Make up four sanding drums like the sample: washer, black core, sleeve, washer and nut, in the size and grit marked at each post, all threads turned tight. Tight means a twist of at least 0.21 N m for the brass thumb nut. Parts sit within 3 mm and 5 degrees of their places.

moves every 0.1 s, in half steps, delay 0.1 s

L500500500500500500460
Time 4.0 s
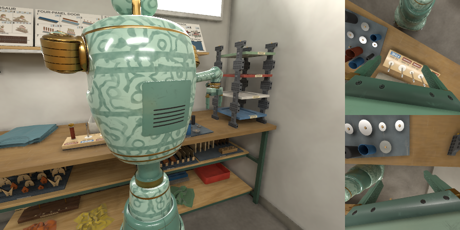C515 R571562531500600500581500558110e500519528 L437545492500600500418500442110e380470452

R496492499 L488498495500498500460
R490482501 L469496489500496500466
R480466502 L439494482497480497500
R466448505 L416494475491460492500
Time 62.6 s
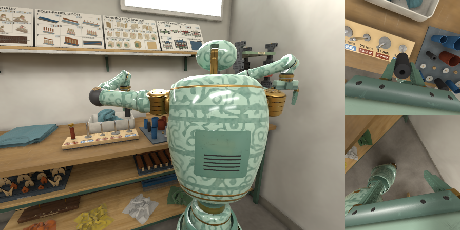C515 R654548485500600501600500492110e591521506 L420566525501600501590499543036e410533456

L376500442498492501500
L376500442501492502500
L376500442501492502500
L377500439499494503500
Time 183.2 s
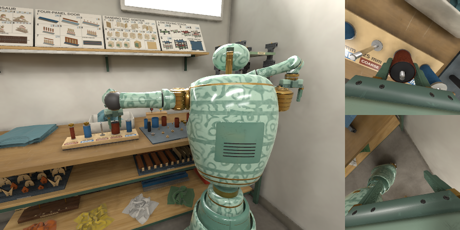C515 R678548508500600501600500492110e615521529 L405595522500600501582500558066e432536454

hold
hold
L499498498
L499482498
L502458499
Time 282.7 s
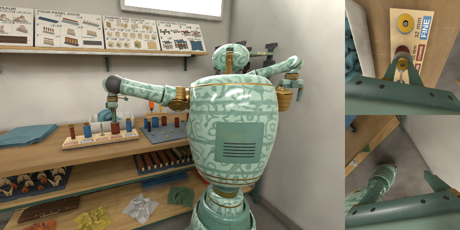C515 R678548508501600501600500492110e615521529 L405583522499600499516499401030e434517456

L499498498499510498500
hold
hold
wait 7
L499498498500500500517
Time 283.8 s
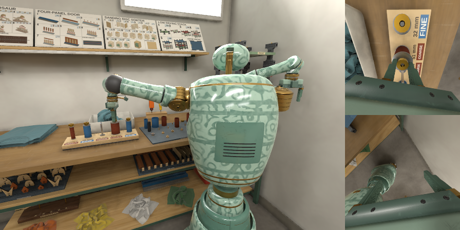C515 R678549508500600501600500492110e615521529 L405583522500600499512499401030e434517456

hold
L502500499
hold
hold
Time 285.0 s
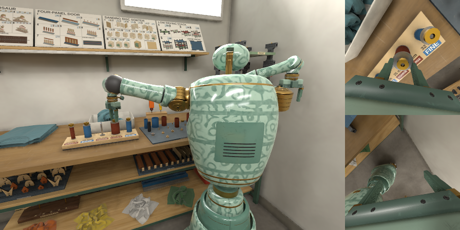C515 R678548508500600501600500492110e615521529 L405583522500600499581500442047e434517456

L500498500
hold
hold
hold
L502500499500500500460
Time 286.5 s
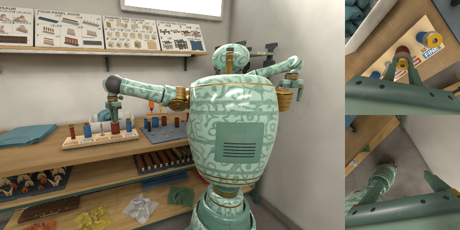C515 R678549508500600501600500492110e615521529 L405583522500600499583500444029e434517456

L500498500500530500500
L499500498500494500500
L499500498
hold
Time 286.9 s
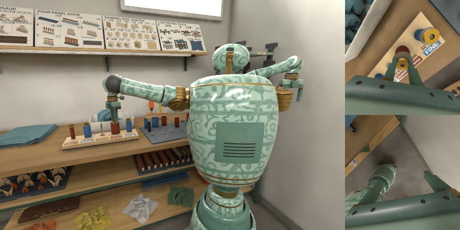C515 R678548508500600501600500492110e615521529 L405583522500600499581499441030e434517456

hold
hold
L500500500500500500517
hold
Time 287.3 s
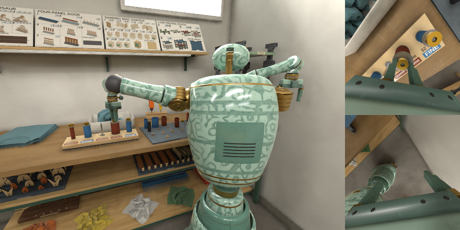C515 R678548508500600501600500492110e615521529 L405583522500600499581499442045e434517456

hold
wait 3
L499498498500496500500
hold
L502498499
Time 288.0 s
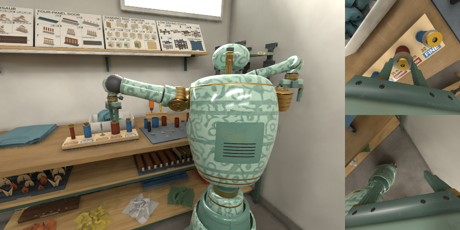C515 R678548508500600501600500492110e615521529 L405583522500600499582499443046e434517456

hold
hold
hold
L500498500500500500460
L500500500500500500460
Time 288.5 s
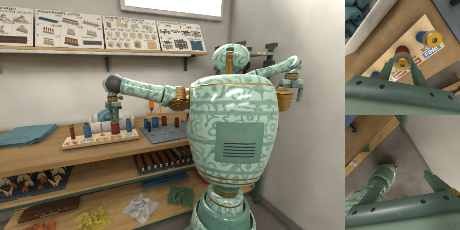C515 R678548508500600501600500492110e615521529 L405583522500600499582499443046e434517456

L499500498500500500460
L499500498500500500490
L499500498500500500490
L499500498500500500490
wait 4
L500500500
hold
hold
hold
L499500498500502500500
L499500498500510500500
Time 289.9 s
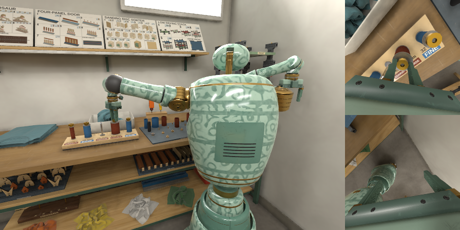C515 R678549508500600501600500492110e615521529 L405583522500600499582499443029e434517456

L500500500500518500500
L500498500500522500500
L500498500500524500500
L500498500500524500500
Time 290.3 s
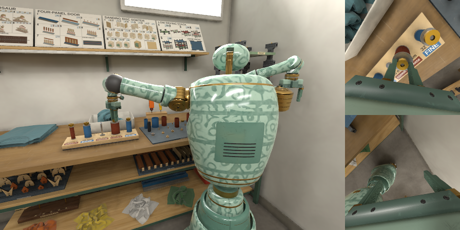C515 R678548508500600501600500492110e615521529 L405583522500600499575499433029e434516456

L500498500500522500500
L500500500500494500500
hold
hold
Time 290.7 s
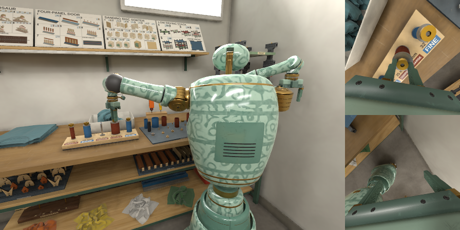C515 R678548508500600501600500492110e615521529 L405583522500600499572499431030e434516456

hold
hold
L500500500500500500517
hold
hold
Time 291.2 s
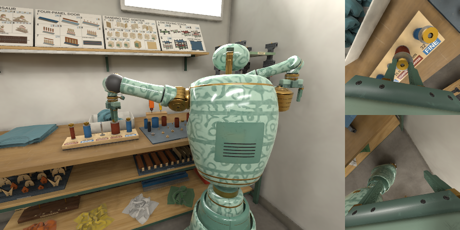C515 R678548508500600501600500492110e615521529 L405583522500600498572499431046e434516457

hold
L501498497
hold
hold
hold
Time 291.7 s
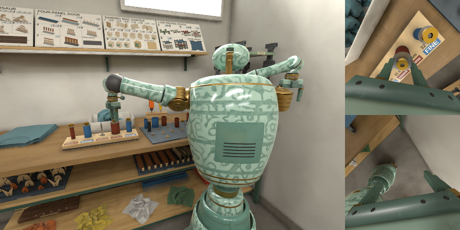C515 R678548508500600501600500492110e615521529 L405583522500600498572499431046e434516456

L499498498502500499491
L499500498504500501460
L501500497504500501460
L501500497502500499490
L501500497500500500490
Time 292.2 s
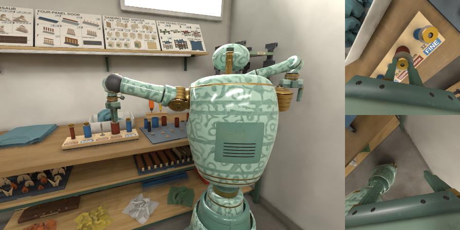C515 R678548508501600501600500492110e615521529 L405583522500600501572501431029e434516455

L501500497500504500490
L501498497498526501500
L501498497498550501500
L501498497497564499500
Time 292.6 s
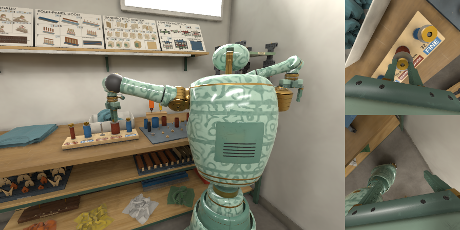C515 R678548508501600501600500492110e615521529 L405583522499600500564501423029e434515455

L502500499499568498500
L504500499500568500500e499502498
L501498497500564500500
L501498497500556500500
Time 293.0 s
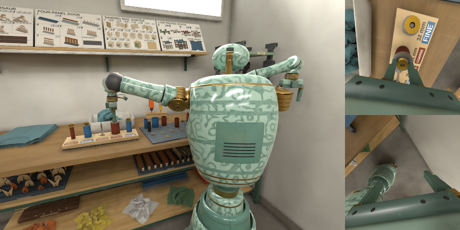C515 R678548508500600501600500492110e615521529 L405583522500600500522500402030e434515456

L499498498500548500500
L501498497500544500500
L499500498498542501500
L499500498498540501500
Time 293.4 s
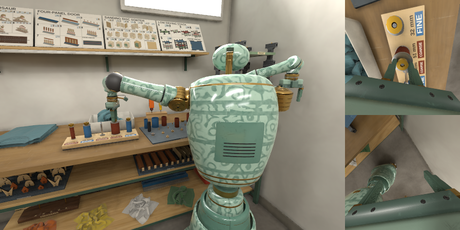C515 R678549508500600501600500492110e615521529 L405583522500600501488501401031e435514456

L501500497500540500500
L501498497500542500500
L499498498500538500500
L499498498500524500500
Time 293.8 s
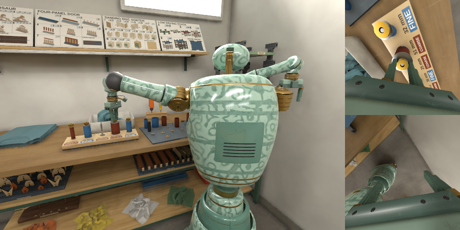C515 R678548508501600501600500492110e615521529 L405583522500600500460500409029e435514456

hold
hold
L501498497500502500512
hold
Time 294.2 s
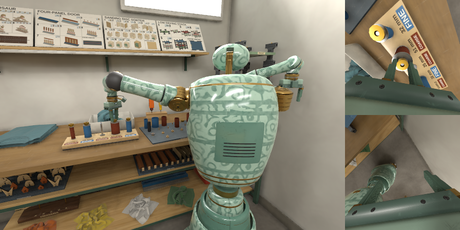C515 R678549508500600501600500492110e615521529 L405583522500600501454501411029e435513456

hold
L500500500
L500498500
L502482499500498500500e499500498
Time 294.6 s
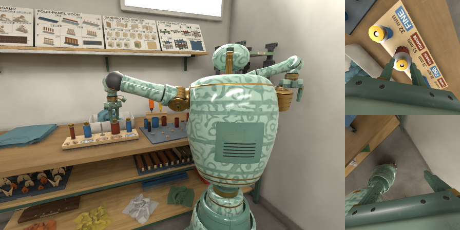C515 R678548508500600501600500492110e615521529 L405583521500600501453501412042e435513456

L504464501500490500500e501494497
L511456503500460500500e503490497
L521462506500430500500e503492497
L529474512500414500500
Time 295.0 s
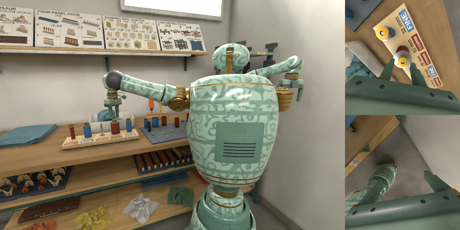C515 R678549508500600501600500492110e615521529 L407576522500600500471500404042e435512455

L534486514500410500500
L538492513502410499500
L540494512502410499500
L538494515502410499500e496512501
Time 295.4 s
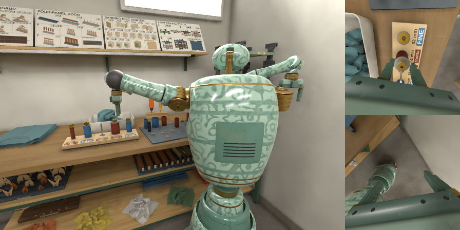C515 R678548508501600501600500492110e615521529 L414573525500600500534500406042e436512455

L538496515500410500500e495516504
L538498515502410499500
L538498513502412499500
L533504510502420499500
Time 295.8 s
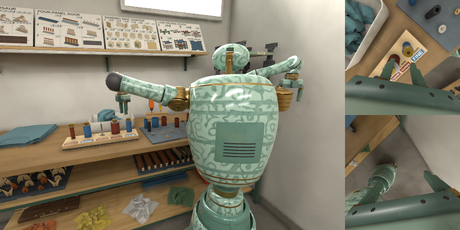C515 R678548508501600501600500492110e615521529 L422572528500600500584501446042e435514456

L524512509500434500500
L512512505499458498500
L504508501500478500500
L502502499502492499500
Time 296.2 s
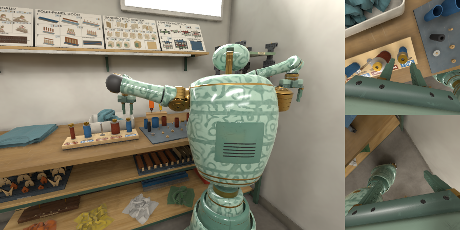C515 R678549508501600501600500492110e615521529 L426574530500600500599500484042e434516457

hold
L499500498500500500500
hold
hold
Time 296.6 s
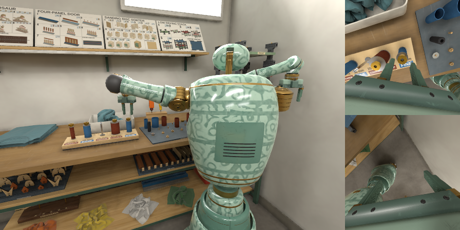C515 R678548508500600501600500492110e615521529 L426574530500600500599500486042e434516457

hold
L499516498500500500496
L499534498500498500500
L501540497
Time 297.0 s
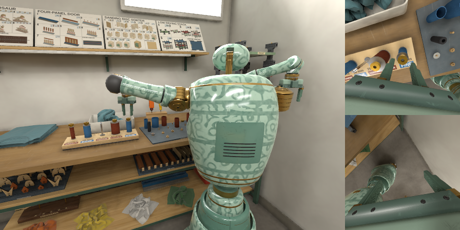C515 R678549508500600501600500492110e615521529 L426578529500600500599500486038e434517457

L501534497
L500522500
L500512500500498500462
hold
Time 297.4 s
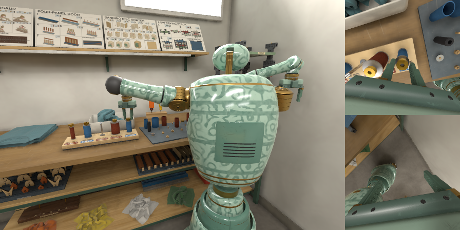C515 R678548508500600501600500492110e615521529 L426583529500600500599500487029e434518457

hold
hold
L499502498500506500500
L499502498500534500500e499506496
L499502498500566500500
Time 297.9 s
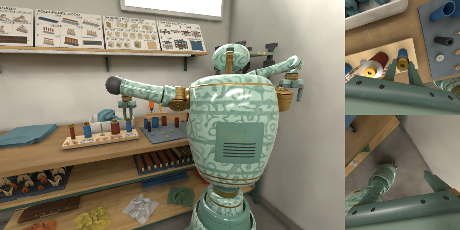C515 R678549508500600501600500492110e615521529 L426583529500600501598500479030e433518457

L500502500498582501500
L500502500498584501500
L502500499498586501500
L499500498500582500500
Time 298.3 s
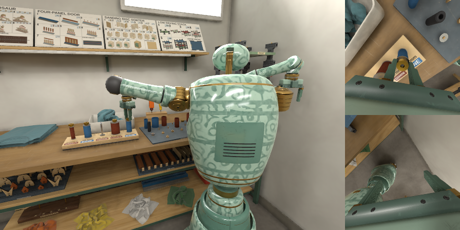C515 R678549508500600501600500492110e615521529 L426583529500600500569500428030e434517458

L499498498500568500500
L499498498500552500500e499502498
L502498499500542500500
L502498499500540500500
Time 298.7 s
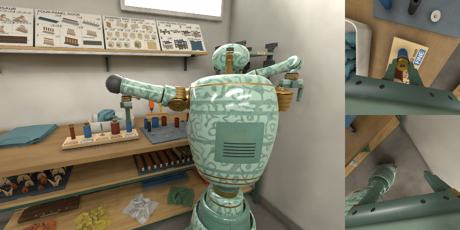C515 R678548508501600501600500492110e615521529 L426583529500600500534500406030e434517458

L502498499500542500500
L499498498500544500500
L499500498500542500500
L500500500500538500500
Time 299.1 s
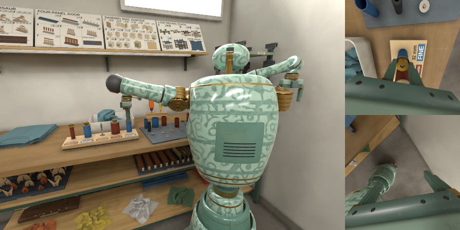C515 R678548508500600501600500492110e615521529 L426583529500600500506500400031e434516458

L502498499500524500500
L499498498500510500500
hold
hold
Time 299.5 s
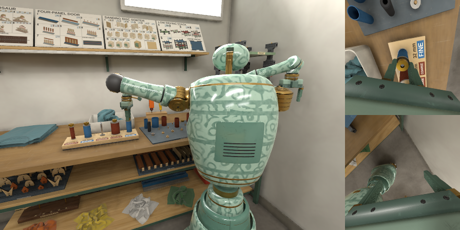C515 R678549508500600501600500492110e615521529 L426583529501600500494500400030e434515458

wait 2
L500498500501500502512
hold
L501500497500500500500
L501500497
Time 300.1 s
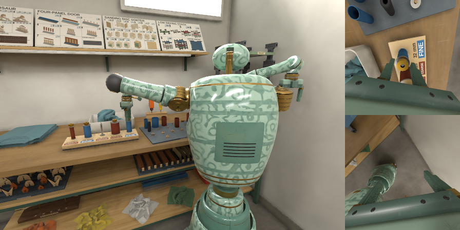C515 R678548508500600501600500492110e615521529 L426583529500600500494500400042e434515458

L500488500
L500468500
L512460505500490500494
L532468513500472500500
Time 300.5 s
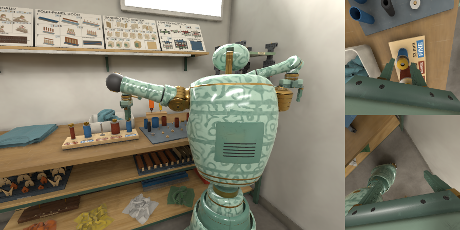C515 R678548508501600501600500492110e615521529 L426579529500600500495500400042e435514458

L552490523500456500500e494522519
L567514531500444500500
L577528536502436499500
L579534535502432499500
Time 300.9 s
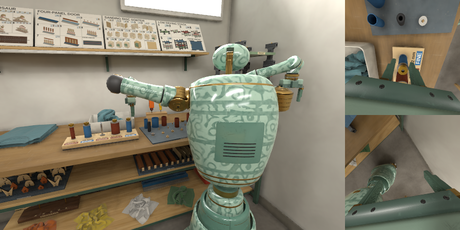C515 R678549508501600501600500492110e615521529 L438579535500600500528500404036e433520463

L579534535502434499500
L577534536500438500500
L567528531500454500500
L549520522502476499500
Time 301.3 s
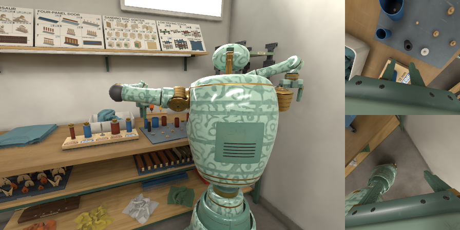C515 R678548508501600501600500492110e615521529 L454586543500600500568500427036e432535475

L529510512
L515504506
L507502502
hold
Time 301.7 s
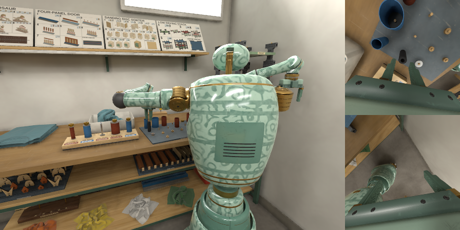C515 R678548508500600501600500492110e615521529 L459588545500600500572501431036e433540478

hold
hold
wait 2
L499514498499500498500
L499530498
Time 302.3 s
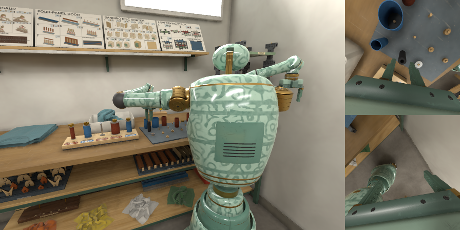C515 R678549508500600501600500492110e615521529 L459588545500600500572500431036e433540477

L499546498497500499500
L500552500
L500544500
L500526500
